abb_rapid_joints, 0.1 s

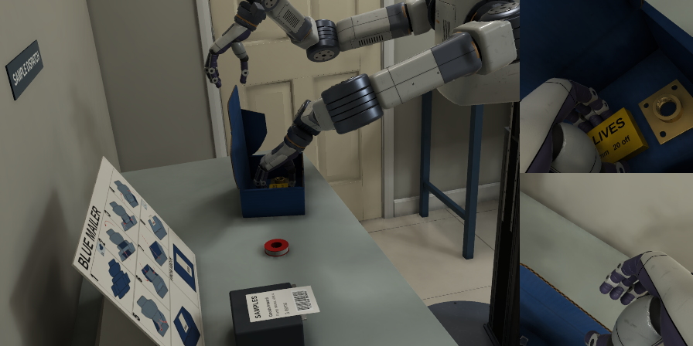R joints 76 11 -51 82 40 -100 45, 648 -23 1120, -4 0 -100, 100 8 -4, 47, tips 15 16 124, 21 77 125, 4 78 125, -12 78 122, -27 81 109. L joints 75 17 -107 93 35 -68 93, 553 -4 821, -2 0 -100, -100 4 2, 48, tips 15 -13 124, 21 -76 125, 4 -76 125, -13 -75 122, -28 -72 109. Torso joints 723. Base. Camera 514 1348 1440, 6 -92 -39, -100 -2 -9
T_ROB_R: MoveAbsJ [75.7,11.0,-50.9,82.5,39.6,-99.5,45.2], vmax, fine, tool0;
T_ROB_R: g_MoveTo 46.5;
T_ROB_R: Set_thumb [14.9,16.1,124.2];
T_ROB_R: Set_index [20.7,77.2,125.4];
T_ROB_R: Set_middle [4.2,78.1,125.0];
T_ROB_R: Set_ring [-12.0,78.2,122.0];
T_ROB_R: Set_little [-27.0,80.7,109.0];
T_ROB_L: MoveAbsJ [74.8,17.3,-106.7,93.2,34.8,-67.6,93.1], vmax, fine, tool0;
T_ROB_L: g_MoveTo 48.0;
T_ROB_L: Set_thumb [15.2,-13.0,124.5];
T_ROB_L: Set_index [21.3,-76.1,125.5];
T_ROB_L: Set_middle [3.8,-76.0,125.5];
T_ROB_L: Set_ring [-12.5,-75.3,121.7];
T_ROB_L: Set_little [-27.5,-71.9,109.3];
Set_torso [723.3];
Set_base [0.0,0.0,0.0];

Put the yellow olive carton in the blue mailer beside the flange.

T_ROB_R: g_MoveTo 46.8;
T_ROB_R: Set_thumb [15.0,15.8,124.2];
T_ROB_R: Set_middle [4.2,77.4,125.0];
T_ROB_R: Set_ring [-12.0,78.0,122.0];
T_ROB_R: Set_little [-27.0,80.5,109.0];
T_ROB_L: g_MoveTo 60.6;
T_ROB_L: Set_thumb [15.2,-3.6,124.5];
T_ROB_L: Set_index [21.3,-87.1,125.5];
T_ROB_L: Set_middle [3.8,-87.0,125.5];
T_ROB_L: Set_ring [-12.5,-86.5,121.7];
T_ROB_L: Set_little [-27.5,-84.7,108.8];
